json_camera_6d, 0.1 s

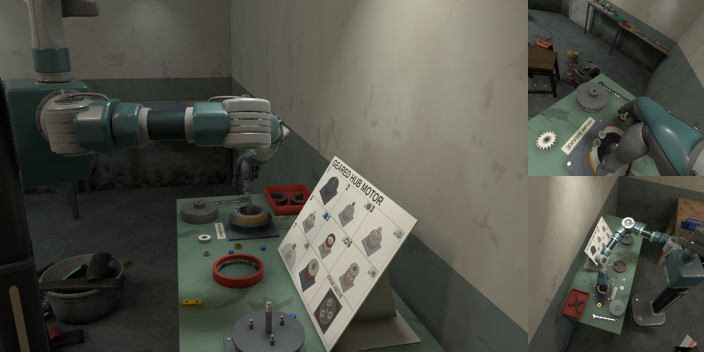R -69 39 1316, -20 95 24, -36 -30 88, 68, tips 15 -11 123, 15 102 125, 6 43 74, -10 40 66, -21 39 60. Base. Camera 585, 1 -95 -32
{"arm": {"position": [-0.069, 0.039, 1.316], "rotation": [-0.910, -0.090, -0.405, -0.364, -0.298, 0.883], "gripper": 0.068, "thumb": [0.015, -0.011, 0.123], "index": [0.015, 0.102, 0.125], "middle": [0.006, 0.043, 0.074], "ring": [-0.010, 0.040, 0.066], "little": [-0.021, 0.039, 0.060]}, "base": [0.000, 0.000, 0.000]}

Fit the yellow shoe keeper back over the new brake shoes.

{"arm": {"position": [-0.075, 0.057, 1.289], "rotation": [-0.915, -0.117, -0.387, -0.339, -0.298, 0.892], "gripper": 0.063, "thumb": [0.015, -0.008, 0.124], "index": [0.015, 0.101, 0.125], "middle": [0.006, 0.044, 0.075], "ring": [-0.010, 0.040, 0.066], "little": [-0.021, 0.039, 0.059]}, "base": [0.000, 0.000, 0.000]}
